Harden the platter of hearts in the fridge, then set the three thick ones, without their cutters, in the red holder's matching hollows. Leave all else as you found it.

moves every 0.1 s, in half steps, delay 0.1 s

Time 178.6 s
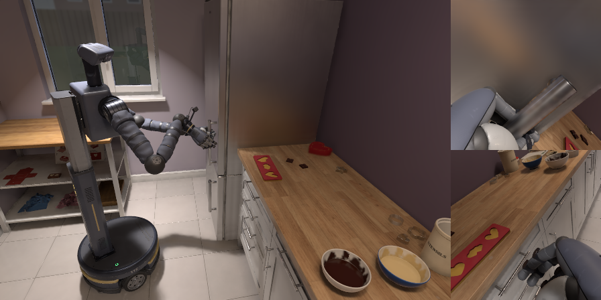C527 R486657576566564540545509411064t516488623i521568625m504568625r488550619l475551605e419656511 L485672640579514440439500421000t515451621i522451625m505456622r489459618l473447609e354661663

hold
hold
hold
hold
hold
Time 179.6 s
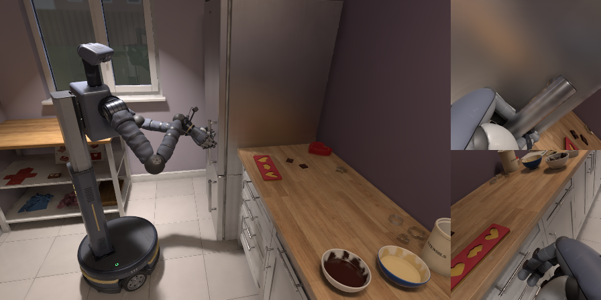C527 R486657576566564540545509411064t516488623i521568625m504568625r488550619l475551605e419656511 L485672640579514440439500421000t515451621i522451625m505456622r489459618l473447609e354661663

hold
hold
hold
hold
hold
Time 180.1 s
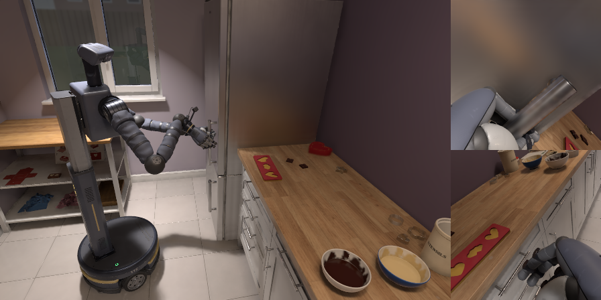C527 R486657576566564540545509411064t516488623i521568625m504568625r488550619l475551605e419656511 L485672640579514440439500421000t515451621i522451625m505456622r489459618l473447609e354661663

Ll501504499
hold
hold
hold
hold
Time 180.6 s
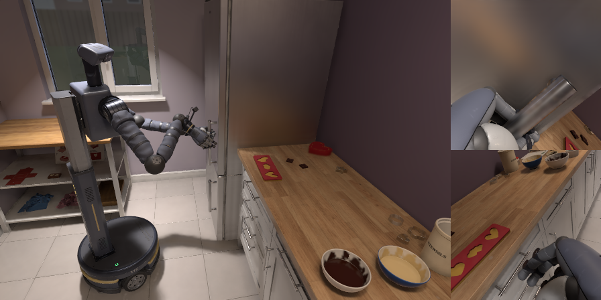C527 R486657576566564540545509411064t516488623i521568625m504568625r488550619l475551605e419656511 L485672640579514440439500421000t515451621i522451625m505456622r489459618l473448609e354661663

hold
hold
hold
hold
hold
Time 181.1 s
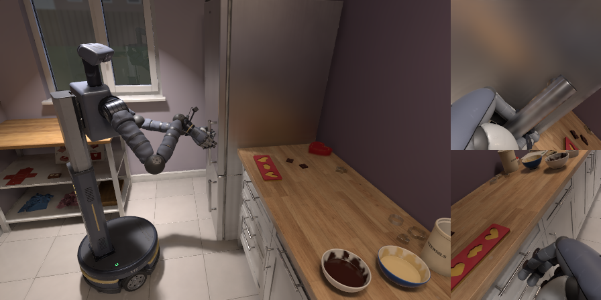C527 R486657576566564540545509411064t516488623i521568625m504568625r488550619l475551605e419656511 L485672640579514440439501421000t515451621i522451625m505456622r489459618l473448609e354661663

hold
Lt510461470
hold
Ll502504498
hold
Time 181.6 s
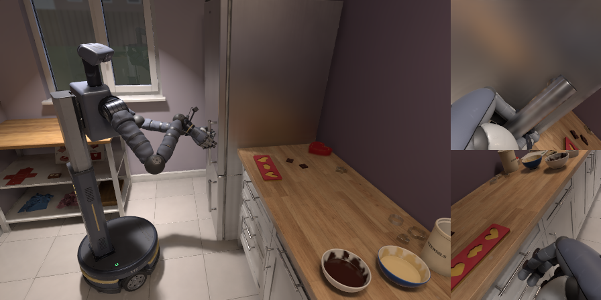C527 R486657576566564540545509411064t516488623i521568625m504568625r488550619l475551605e419656511 L485672640579514440439501421000t515451621i522451625m505456622r489459618l473448609e354661663

hold
Ll501503499
Ll501502499
hold
hold
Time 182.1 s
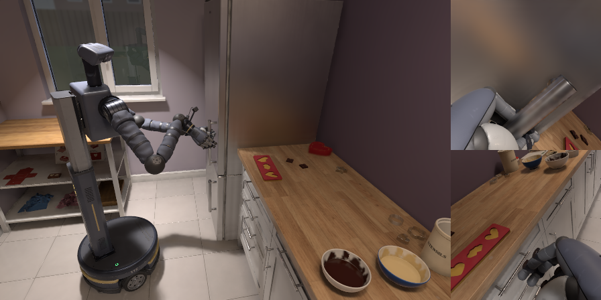C527 R486657576566564540545509411064t516488623i521568625m504568625r488550619l475551605e419656511 L485672640579514440439500421000t515451621i522451625m505456622r489459618l473448608e354661663

hold
hold
Ll500502500
hold
hold
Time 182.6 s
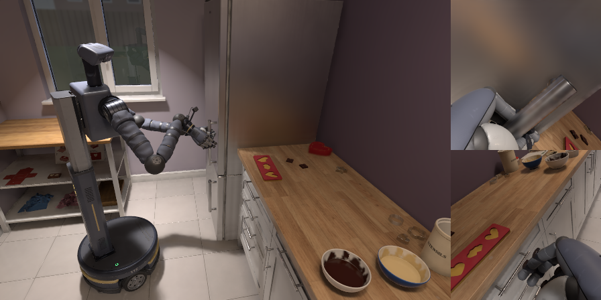C527 R486657576566564540545509411064t516488623i521568625m504568625r488550619l475551605e419656511 L485672640579514440439500421000t515451621i522451625m505456622r489459618l473447609e354661663

Ll501504499
hold
hold
hold
hold
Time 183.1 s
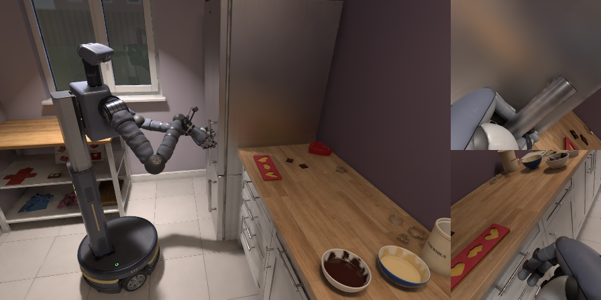C527 R486657576566564540545509411064t516488623i521568625m504568625r488550619l475551605e419656511 L485672640579514440439500421000t515451621i522451625m505456622r489459618l473448609e354661663

hold
hold
hold
hold
hold
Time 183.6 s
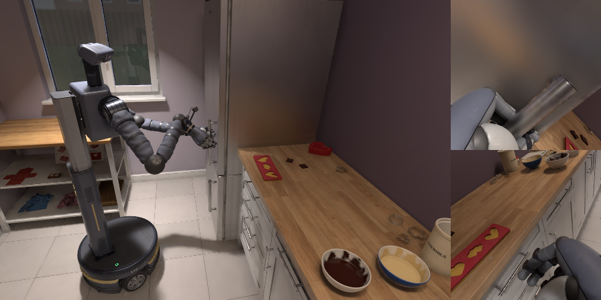C527 R486657576566564540545509411064t516488623i521568625m504568625r488550619l475551605e419656511 L485672640579514440439501421000t515451621i522451625m505456622r489459618l473448609e354661663

hold
hold
Ll502504499
hold
hold
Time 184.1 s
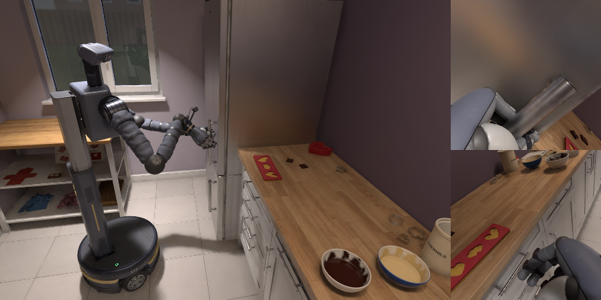C527 R486657576566564540545509411064t516488623i521568625m504568625r488550619l475551605e419656511 L485672640579514440439501421000t515451621i522451625m505456622r489459618l473448609e354661663

Li495530483
hold
hold
Li495531482
hold
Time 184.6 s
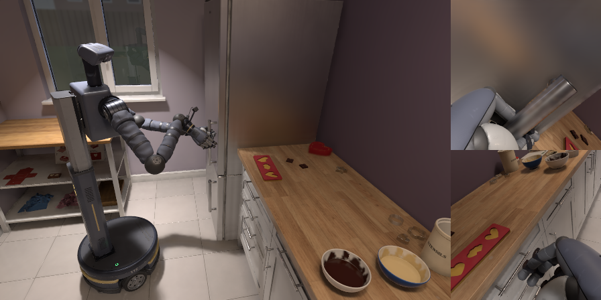C527 R486657576566564540545509411064t516488623i521568625m504568625r488550619l475551605e419656511 L485672640579514440439500421000t515452621i522450626m505456622r489459618l473448609e354661663

Ll502504498
hold
hold
Ll501503499
hold
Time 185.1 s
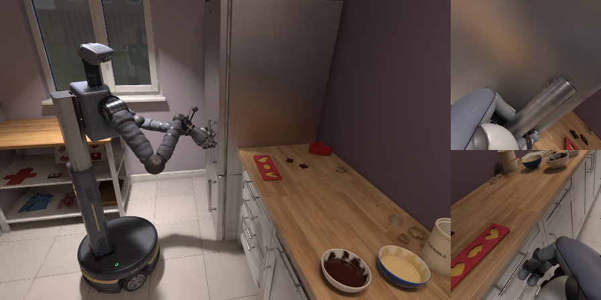C527 R486657576566564540545509411064t516488623i521568625m504568625r488550619l475551605e419656511 L485672640579514440439500421000t515452621i522450626m505456622r489459618l473449608e354661663

hold
hold
hold
hold
hold
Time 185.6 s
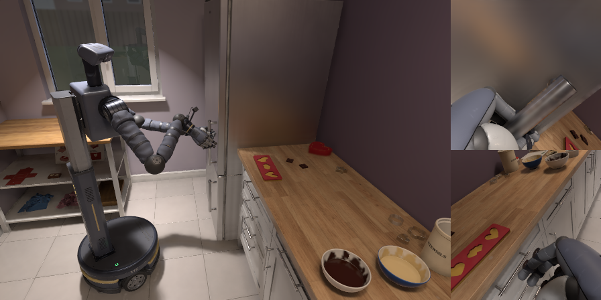C527 R486657576566564540545509411064t516488623i521568625m504568625r488550619l475551605e419656511 L485672640579514440439500421000t515452621i522450626m505456622r489459618l473449609e354661663

hold
hold
hold
hold
hold
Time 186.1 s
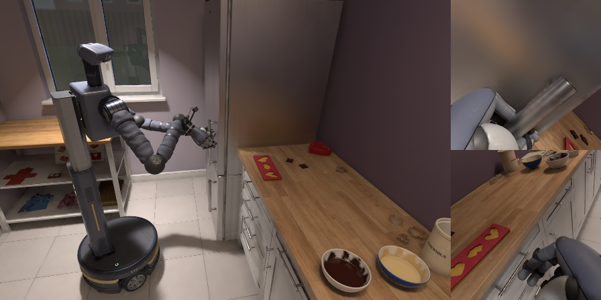C527 R486657576566564540545509411064t516488623i521568625m504568625r488550619l475551605e419656511 L485672640579514440439500421000t515452621i522450625m505456622r489459618l473449609e354661663

hold
hold
hold
hold
hold
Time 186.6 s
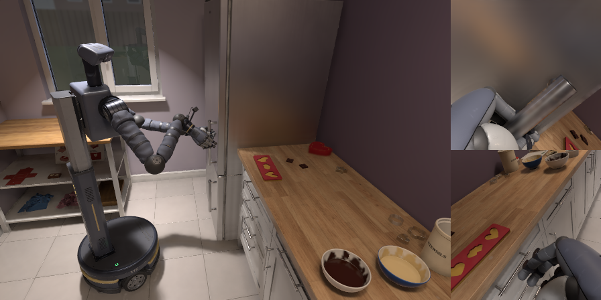C527 R486657576566564540545509411064t516488623i521568625m504568625r488550619l475551605e419656511 L485672640579514440439500421000t515452621i522450625m505456622r489459618l473449609e354661663

hold
hold
hold
hold
hold
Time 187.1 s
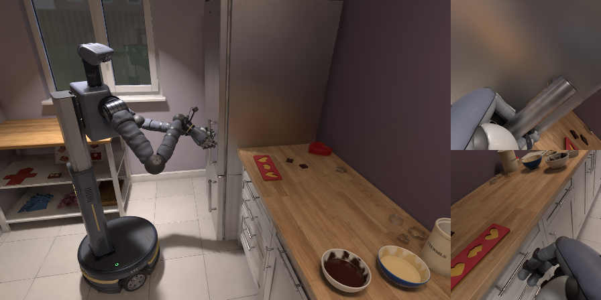C527 R486657576566564540545509411064t516488623i521568625m504568625r488550619l475551605e419656511 L485672640579514440439500421000t515452621i522450625m505456622r489459618l473449609e354661663

hold
hold
hold
hold
hold
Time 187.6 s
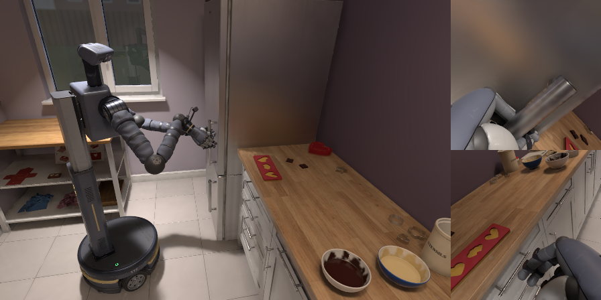C527 R486657576566564540545509411064t516488623i521568625m504568625r488550619l475551605e419656511 L485672640579514440439500421000t515452621i522450625m505456622r489459618l473448609e354661663

hold
hold
hold
hold
hold
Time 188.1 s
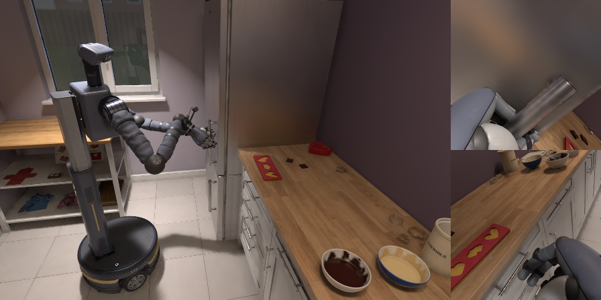C527 R486657576566564540545509411064t516488623i521568625m504568625r488550619l475551605e419656511 L485672640579514440439500421000t515452621i522450625m505456622r489459618l473448609e354661663

hold
hold
hold
hold
hold
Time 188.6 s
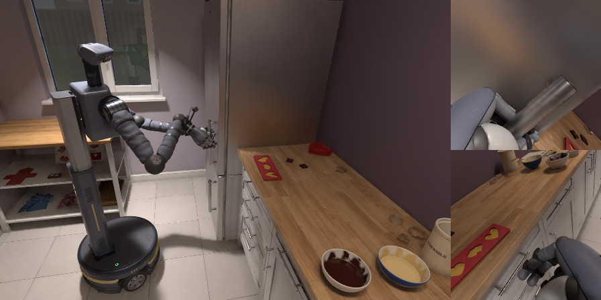C527 R486657576566564540545509411064t516488623i521568625m504568625r488550619l475551605e419656511 L485672640579514440439500421000t515452621i522450625m505456622r489459618l473448609e354661663

hold
hold
Ll501503499
hold
hold
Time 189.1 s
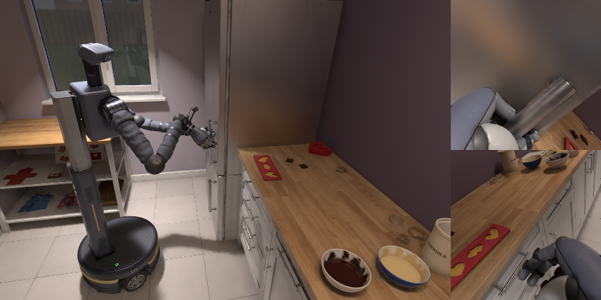C527 R486657576566564540545509411064t516488623i521568625m504568625r488550619l475551605e419656511 L485672640579514440439500421000t515452621i522450625m505456622r489459618l473448609e354661663

hold
hold
hold
hold
hold
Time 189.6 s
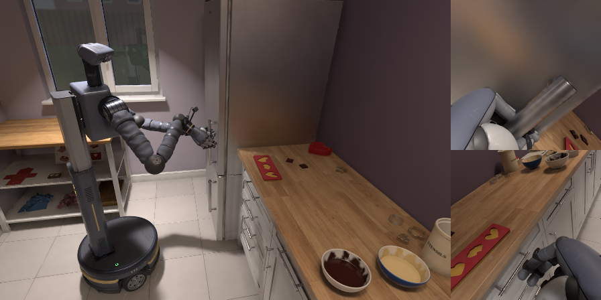C527 R486657576566564540545509411064t516488623i521568625m504568625r488550619l475551605e419656511 L485672640579514440439500421000t515452621i522450625m505456622r489459618l473448609e354661663

hold
hold
hold
hold
hold
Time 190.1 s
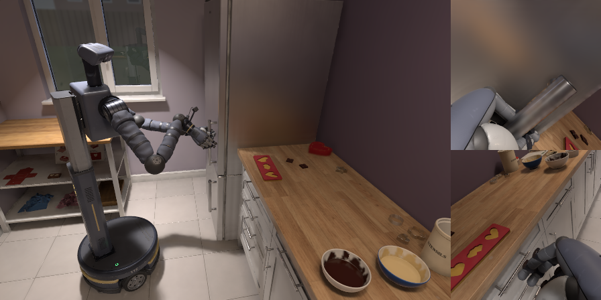C527 R486657576566564540545509411064t516488623i521568625m504568625r488550619l475551605e419656511 L485672640579514440439500421000t515452621i522450625m505456622r489459618l473448609e354661663

hold
hold
hold
hold
hold
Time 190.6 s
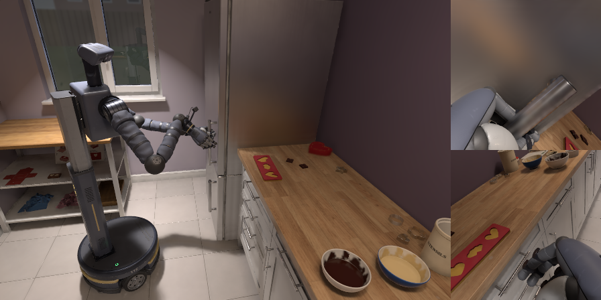C527 R486657576566564540545509411064t516488623i521568625m504568625r488550619l475551605e419656511 L485672640579514440439500421000t515452621i522450625m505456622r489459618l473448609e354661663

hold
hold
hold
hold
hold
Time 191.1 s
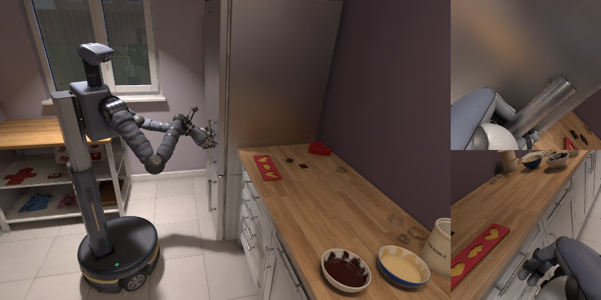C527 R486657576566564540545509411064t516488623i521568625m504568625r488550619l475551605e419656511 L485672640579514440439500421000t515452621i522450625m505456622r489459618l473448609e354661663

hold
hold
hold
hold
hold
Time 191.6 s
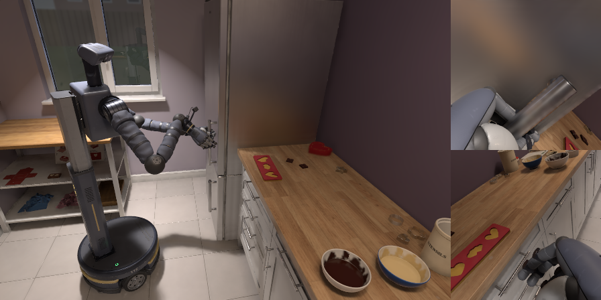C527 R486657576566564540545509411064t516488623i521568625m504568625r488550619l475551605e419656511 L485672640579514440439500421000t515451621i522450625m505456622r489459618l473448609e354661663

hold
hold
hold
hold
hold
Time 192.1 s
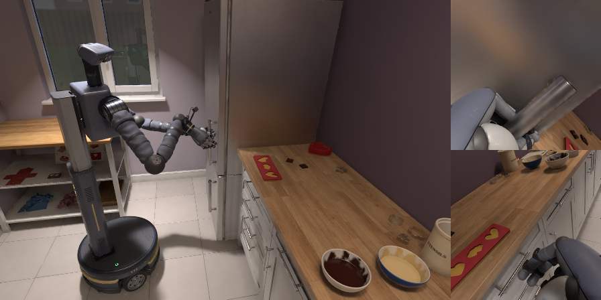C527 R486657576566564540545509411064t516488623i521568625m504568625r488550619l475551605e419656511 L485672640579514440439500421000t515451621i522450625m505456622r489459618l473448609e354661663

hold
hold
hold
hold
hold
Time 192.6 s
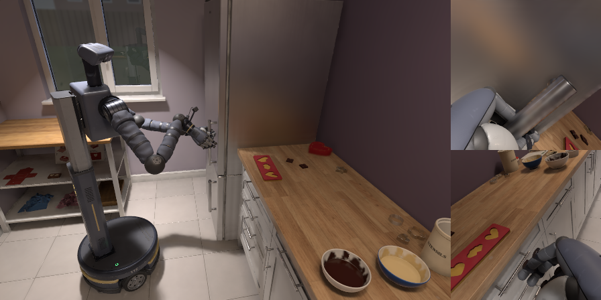C527 R486657576566564540545509411064t516488623i521568625m504568625r488550619l475551605e419656511 L485672640579514440439500421000t515451621i522450625m505456622r489459618l473448609e354661663

hold
hold
hold
hold
hold
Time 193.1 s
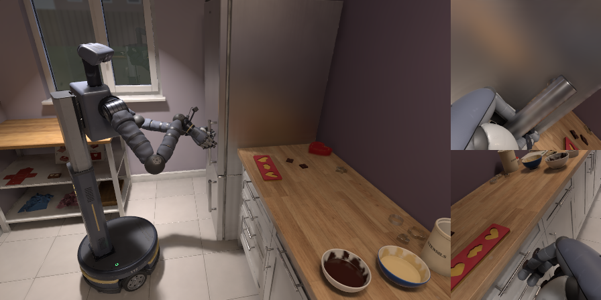C527 R486657576566564540545509411064t516488623i521568625m504568625r488550619l475551605e419656511 L485672640579514440439500421000t515451621i522450625m505456622r489459618l473448609e354661663

hold
hold
hold
hold
hold
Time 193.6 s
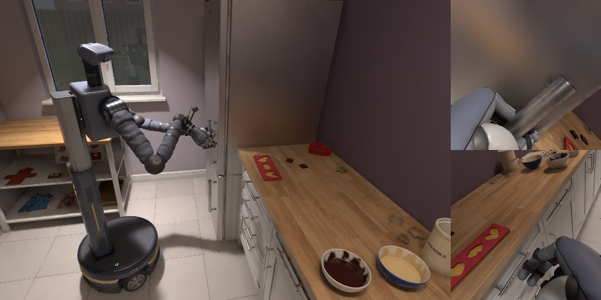C527 R486657576566564540545509411064t516488623i521568625m504568625r488550619l475551605e419656511 L485672640579514440439500421000t515451621i522450625m505456622r489459618l473448609e354661663

hold
hold
hold
hold
hold
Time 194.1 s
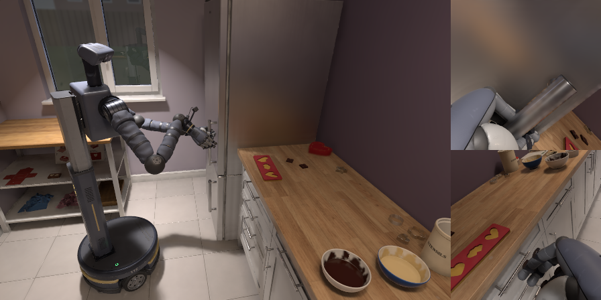C527 R486657576566564540545509411064t516488623i521568625m504568625r488550619l475551605e419656511 L485672640579514440439501421000t515451621i522451625m505456622r489459618l473448609e354661663

hold
hold
hold
hold
hold
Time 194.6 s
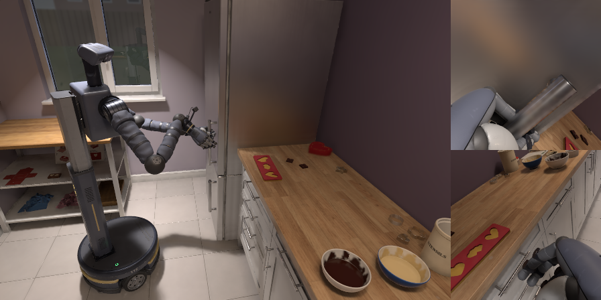C527 R486657576566564540545509411064t516488623i521568625m504568625r488550619l475551605e419656511 L485672640579514440439501421000t515451621i522451625m505456622r489459618l473448609e354661663

hold
hold
hold
hold
hold
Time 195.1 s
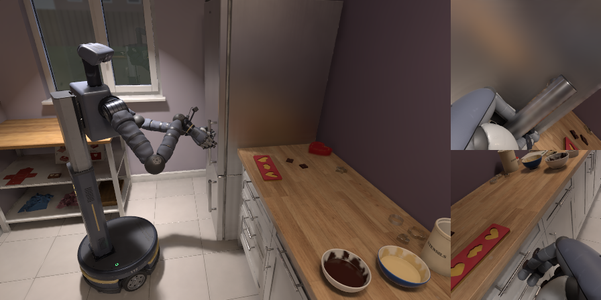C527 R486657576566564540545509411064t516488623i521568625m504568625r488550619l475551605e419656511 L485672640579514440439501421000t515451621i522451625m505456622r489459618l473448609e354661663

hold
hold
hold
hold
hold
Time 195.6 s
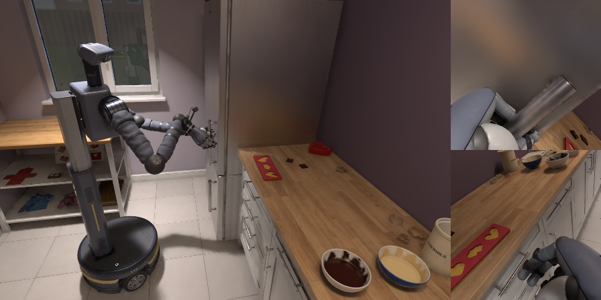C527 R486657576566564540545509411064t516488623i521568625m504568625r488550619l475551605e419656511 L485672640579514440439501421000t515451621i522451625m505456622r489459618l473448609e354661663

hold
hold
hold
hold
hold
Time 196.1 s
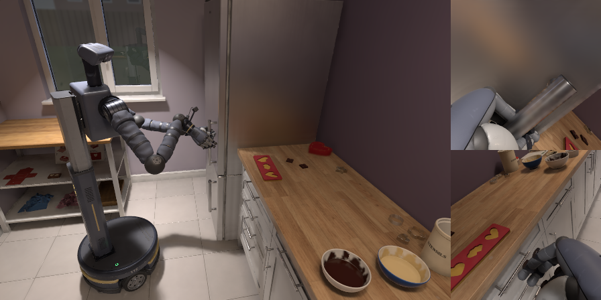C527 R486657576566564540545509411064t516488623i521568625m504568625r488550619l475551605e419656511 L485672640579514440439501421000t515451621i522451625m505456622r489459618l473448609e354661663

hold
hold
hold
hold
hold
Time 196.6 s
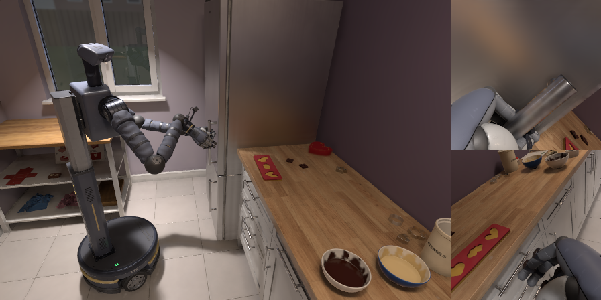C527 R486657576566564540545509411064t516488623i521568625m504568625r488550619l475551605e419656511 L485672640579514440439501421000t515451621i522451625m505456622r489459618l473448609e354661663

hold
hold
hold
hold
hold
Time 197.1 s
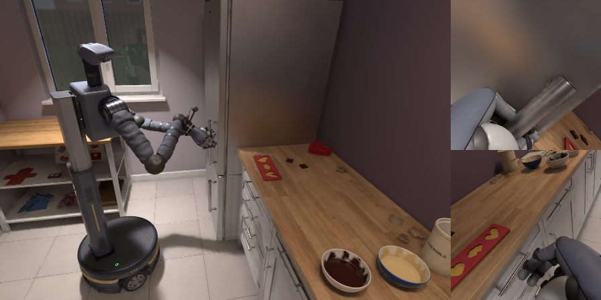C527 R486657576566564540545509411064t516488623i521568625m504568625r488550619l475551605e419656511 L485672640579514440439501421000t515451621i522451625m505456622r489459618l473448609e354661663

hold
hold
hold
hold
hold
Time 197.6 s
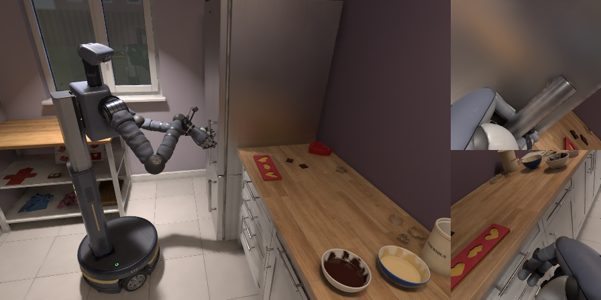C527 R486657576566564540545509411064t516488623i521568625m504568625r488550619l475551605e419656511 L485672640579514440439501421000t515451621i522451625m505456622r489459618l473448609e354661663

hold
hold
hold
hold
hold
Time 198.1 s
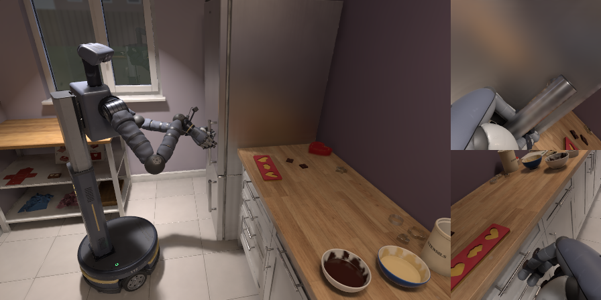C527 R486657576566564540545509411064t516488623i521568625m504568625r488550619l475551605e419656511 L485672640579514440439501421000t515451621i522451625m505456622r489459618l473448609e354661663

hold
Lt510461469
hold
hold
hold
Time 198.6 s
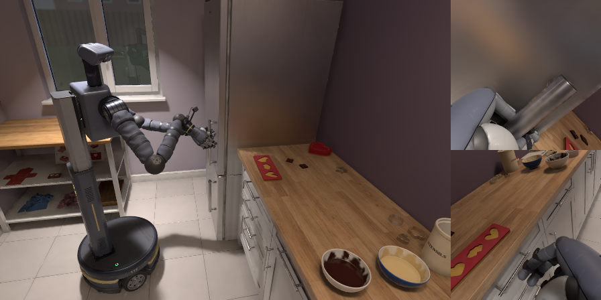C527 R486657576566564540545509411064t516488623i521568625m504568625r488550619l475551605e419656511 L485672640579514440439501421000t515451621i522451625m505456622r489459618l473448609e354661663

hold
hold
hold
hold
hold
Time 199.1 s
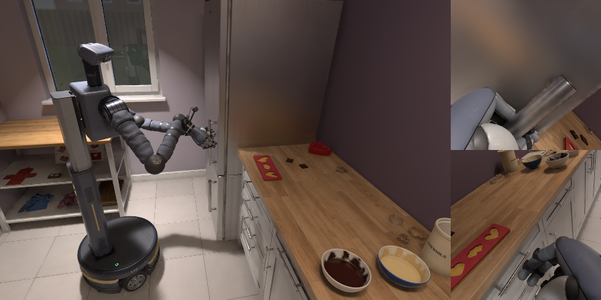C527 R486657576566564540545509411064t516488623i521568625m504568625r488550619l475551605e419656511 L485672640579514440439501421000t515451621i522451625m505456622r489459618l473448609e354661663

hold
hold
hold
hold
hold
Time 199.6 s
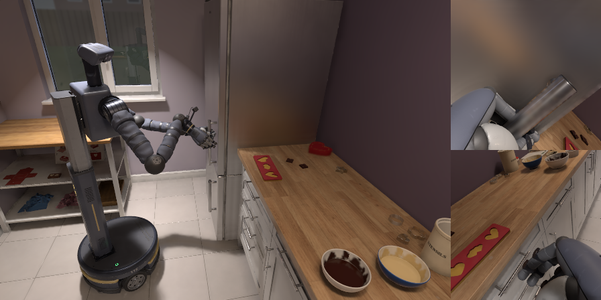C527 R486657576566564540545509411064t516488623i521568625m504568625r488550619l475551605e419656511 L485672640579514440439501421000t515451621i522451625m505456622r489459618l473448609e354661663

hold
hold
hold
hold
hold
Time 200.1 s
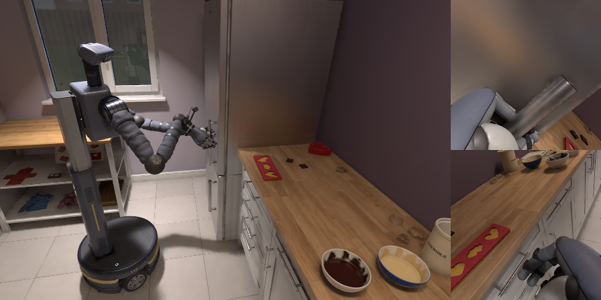C527 R486657576566564540545509411064t516488623i521568625m504568625r488550619l475551605e419656511 L485672640579514440439501421000t515451621i522451625m505456622r489459619l473448609e354661663

hold
hold
hold
hold
hold
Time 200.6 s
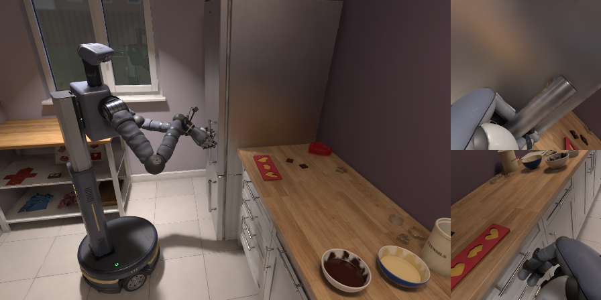C527 R486657576566564540545509411064t516488623i521568625m504568625r488550619l475551605e419656511 L485672640579514440439501421000t515451621i522451625m505456622r489459618l473448609e354661663

hold
hold
hold
hold
hold
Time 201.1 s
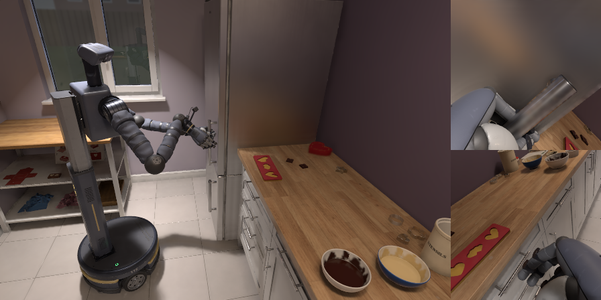C527 R486657576566564540545509411064t516488623i521568625m504568625r488550619l475551605e419656511 L485672640579514440439501421000t515451621i522451625m505456622r489459618l473448609e354661663

hold
hold
hold
hold
hold
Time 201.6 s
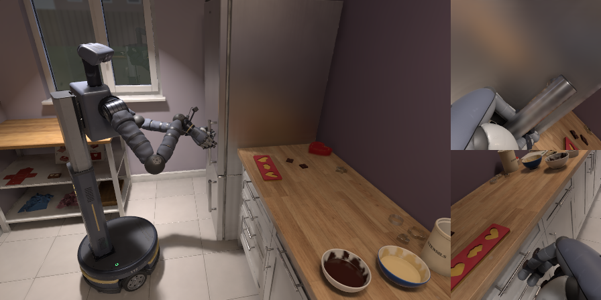C527 R486657576566564540545509411064t516488623i521568625m504568625r488550619l475551605e419656511 L485672640579514440439501421000t515451621i522451625m505456622r489459618l473448609e354661663

hold
hold
hold
hold
hold
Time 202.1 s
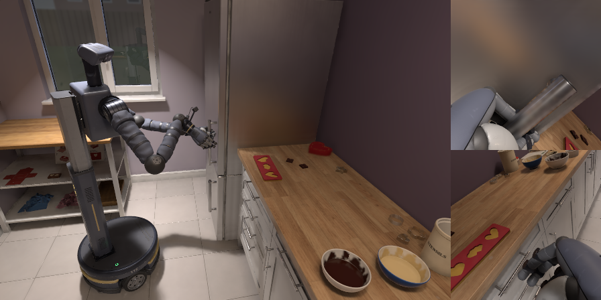C527 R486657576566564540545509411064t516488623i521568625m504568625r488550619l475551605e419656511 L485672640579514440439501421000t515451621i522451625m505456622r489459618l473448609e354661663

hold
hold
hold
hold
hold
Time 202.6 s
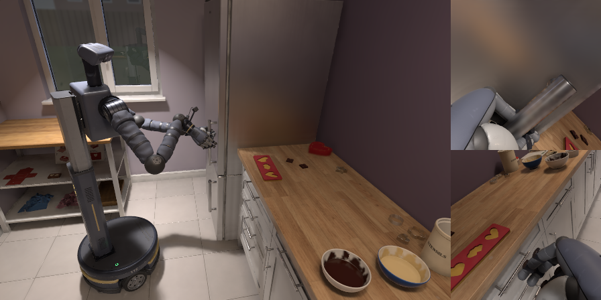C527 R486657576566564540545509411064t516488623i521568625m504568625r488550619l475551605e419656511 L485672640579514440439501421000t515451621i522451625m505456622r489459618l473448609e354661663

hold
hold
hold
hold
hold
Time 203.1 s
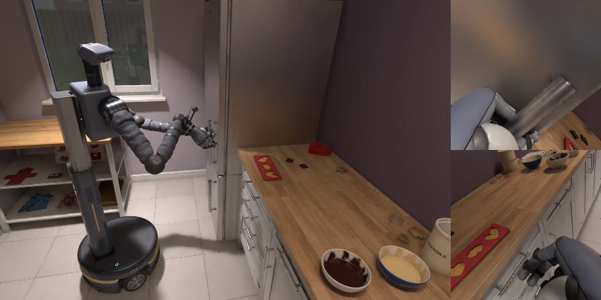C527 R486657576566564540545509411064t516488623i521568625m504568625r488550619l475551605e419656511 L485672640579514440439501421000t515451621i522451625m505456622r489459618l473448609e354661663

hold
hold
hold
hold
hold
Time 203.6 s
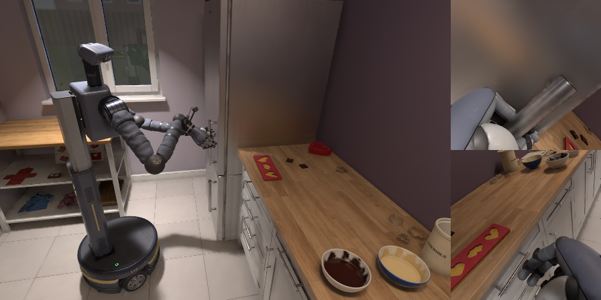C527 R486657576566564540545509411064t516488623i521568625m504568625r488550619l475551605e419656511 L485672640579514440439501421000t515451621i522451625m505456622r489459618l473448609e354661663

hold
hold
hold
hold
hold
